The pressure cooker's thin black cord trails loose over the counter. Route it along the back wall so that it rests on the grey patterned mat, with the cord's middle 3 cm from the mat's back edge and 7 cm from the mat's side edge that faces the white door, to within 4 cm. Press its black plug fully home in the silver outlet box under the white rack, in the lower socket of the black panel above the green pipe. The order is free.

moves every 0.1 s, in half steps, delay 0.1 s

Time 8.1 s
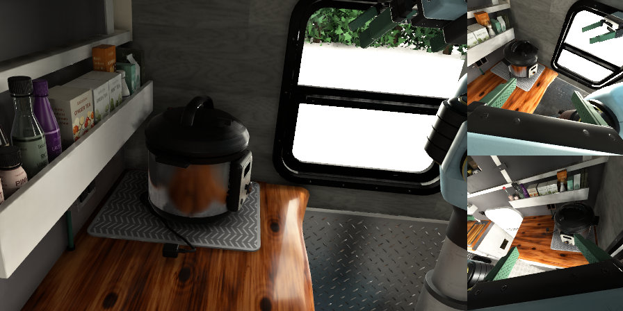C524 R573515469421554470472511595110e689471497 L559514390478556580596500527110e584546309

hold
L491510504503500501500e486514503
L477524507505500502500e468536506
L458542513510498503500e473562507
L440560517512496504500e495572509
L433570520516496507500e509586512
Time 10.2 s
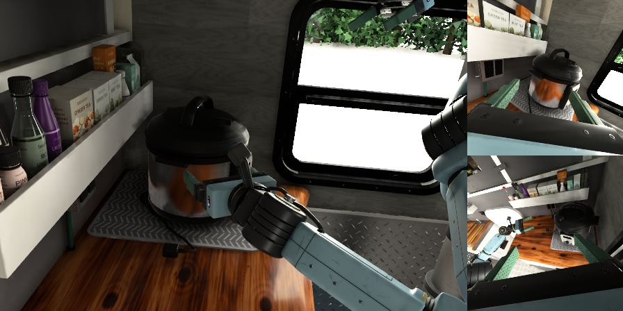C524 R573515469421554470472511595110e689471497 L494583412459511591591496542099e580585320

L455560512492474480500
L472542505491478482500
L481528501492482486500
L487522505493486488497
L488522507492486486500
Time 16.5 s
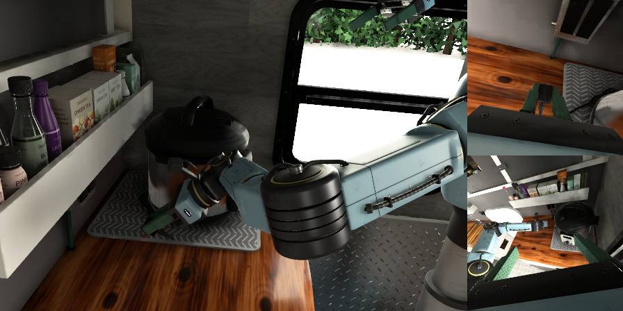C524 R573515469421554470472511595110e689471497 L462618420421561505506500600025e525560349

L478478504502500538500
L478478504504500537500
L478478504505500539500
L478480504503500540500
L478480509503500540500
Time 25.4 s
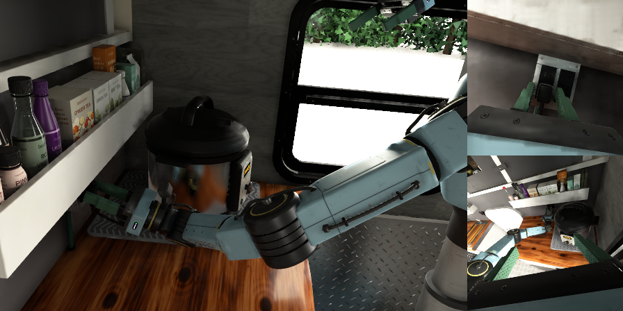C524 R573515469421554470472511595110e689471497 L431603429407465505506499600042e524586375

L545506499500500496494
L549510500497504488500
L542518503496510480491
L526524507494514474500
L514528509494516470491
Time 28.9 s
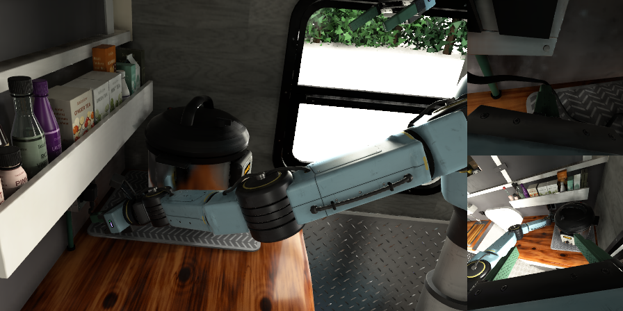C524 R573514468421554470472511595110e689471497 L424634449419543539544501590000e520579383

L516498502
L534486493499502498510
L551476471499500496507
L568472455498500494514
L577474445496498491500
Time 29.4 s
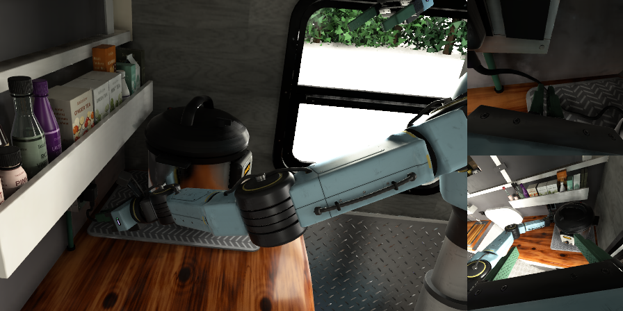C524 R573515469421554470472511595110e689471497 L431631447420545539544500590004e520576374

L579476440496498489537
L576468437496498489500
L569458436496498491540
L559454442497496493500
L549458450495498493524
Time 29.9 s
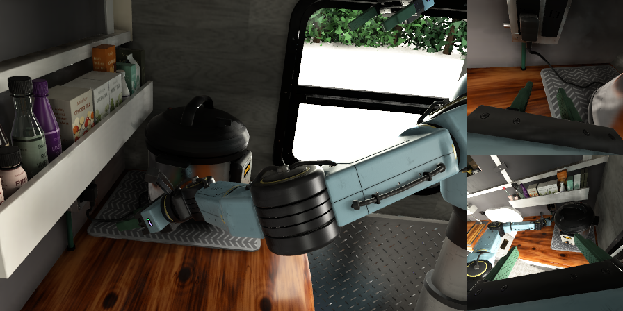C524 R573515469421554470472511595110e689471497 L451623431423552536542500591056e523561351

L533468465496498495500
L522478474499498496500
L512488487
L504496494499500498500
hold
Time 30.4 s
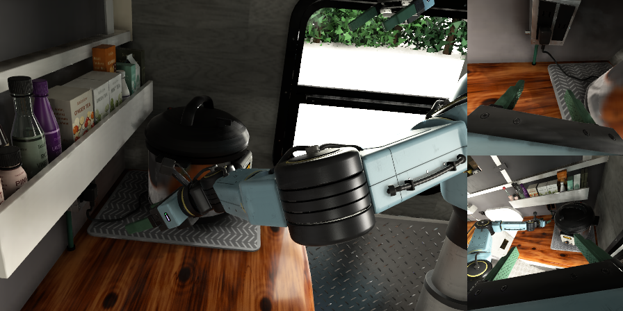C524 R573515469421554470472511595110e689471497 L459615422424556534540500591080e528551342

hold
hold
hold
hold
hold
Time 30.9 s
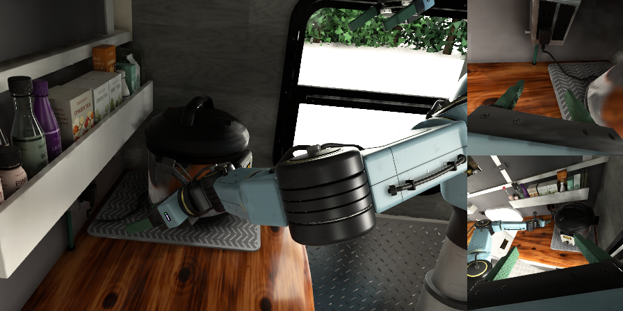C524 R573515469421554470472511595110e689471497 L459615422425557533540500591080e528551342

hold
hold
hold
hold
hold
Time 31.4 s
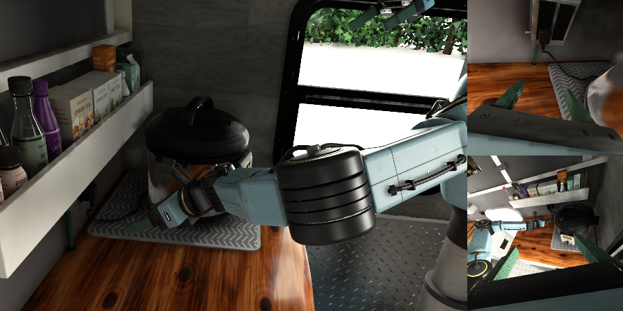C524 R573515469421554470472511595110e689471497 L459615422425557533540500591080e528551342

done
